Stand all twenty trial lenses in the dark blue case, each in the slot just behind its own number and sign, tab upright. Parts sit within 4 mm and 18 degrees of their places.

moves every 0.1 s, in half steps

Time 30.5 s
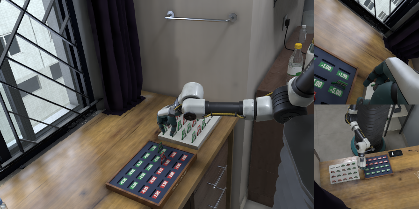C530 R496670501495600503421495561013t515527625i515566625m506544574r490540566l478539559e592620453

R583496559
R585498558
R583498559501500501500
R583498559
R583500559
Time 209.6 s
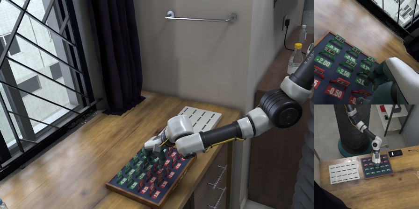C530 R482681465497600502421496561013t515527624i515567625m506543573r490540565l478541556e582620447

R504458499
R517442498
R541444500501500501500l500500501
R561442498
R565424499501500501500
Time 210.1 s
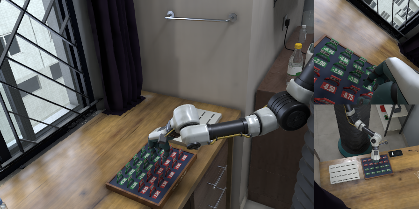C530 R488670465497600503421496561012t515528624i515566625m506544574r490540566l478541558e590624448

R559408499l501499501
R558404500501500501500
R558410498
R558414498
R557430499
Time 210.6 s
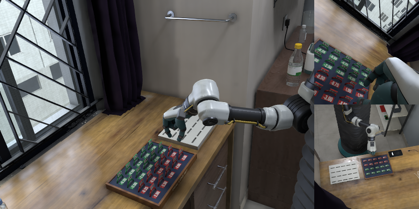C530 R502649465495600503421494561012t515528624i515566625m506544574r490540566l479540559e601627448

R554454499501500501500
R542480498
R523492498
hold
hold
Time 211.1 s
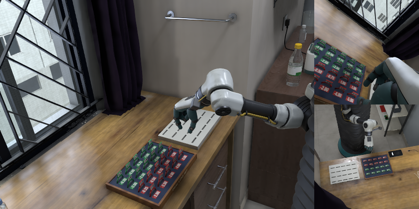C530 R510644465494600504421493561012t515528624i515566625m506544574r490540566l479540559e606628448

hold
hold
hold
hold
hold
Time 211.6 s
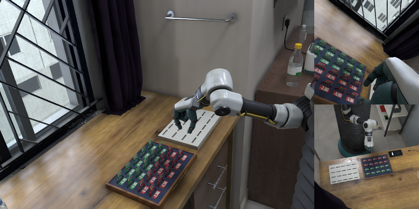C530 R510644465494600504421493561012t515528624i515566625m506544574r490540566l479540559e606628448

hold
hold
hold
hold
hold
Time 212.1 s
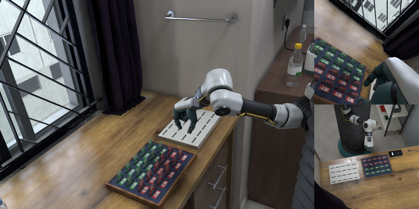C530 R510644465494600504421493561012t515528624i515566625m506544574r490540566l479540559e606628448

done
